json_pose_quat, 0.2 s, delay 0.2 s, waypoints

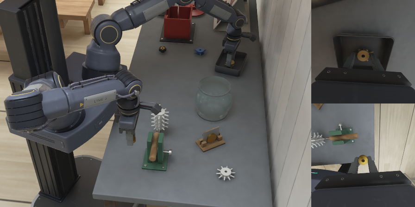R 358 -180 216, 0 0 -100, 28 -96 0, 27. L 469 617 32, 0 0 -100, 0 -100 0, 48. Base. Camera 855 -1061 1250, -31 68 -66, 91 41 -1
{"right": {"position": [0.358, -0.180, 0.216], "rotation": [0.000, -0.990, -0.142, 0.001], "gripper": 0.027}, "left": {"position": [0.469, 0.617, 0.032], "rotation": [0.002, 1.000, -0.001, -0.001], "gripper": 0.048}, "base": [0.000, 0.000, 0.000]}

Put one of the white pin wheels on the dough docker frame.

{"right": {"rotation": [0.001, -0.990, -0.142, 0.000], "gripper": 0.014}, "left": {"position": [0.475, 0.596, 0.107], "rotation": [0.000, 1.000, 0.000, 0.000], "gripper": 0.052}, "base": [0.001, 0.000, -0.001]}
